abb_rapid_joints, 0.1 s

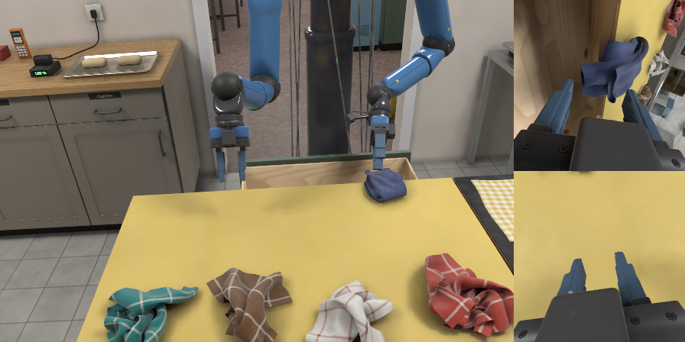R joints 17 5 115 8 -91 -15, 536 -322 921, 50 0 -87, 0 -100 0, 40. L joints -49 -35 117 -51 -44 155, 349 86 825, 83 -14 -54, 53 -10 84, 66. Torso joints 681. Base. Camera 1492 -210 1547, -84 -4 -54, -1 100 -7
T_ROB_R: MoveAbsJ [17.0,4.8,115.4,8.3,-91.2,-14.6], vmax, fine, tool0;
T_ROB_R: g_MoveTo 40.3;
T_ROB_L: MoveAbsJ [-49.5,-35.4,117.3,-50.6,-44.2,154.9], vmax, fine, tool0;
T_ROB_L: g_MoveTo 65.5;
Set_torso [680.8];
Set_base [0.0,0.0,0.0];

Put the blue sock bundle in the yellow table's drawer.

T_ROB_L: MoveAbsJ [-46.2,-33.5,114.1,-50.6,-40.7,153.8], vmax, fine, tool0;
Set_base [0.0,-0.1,0.0];
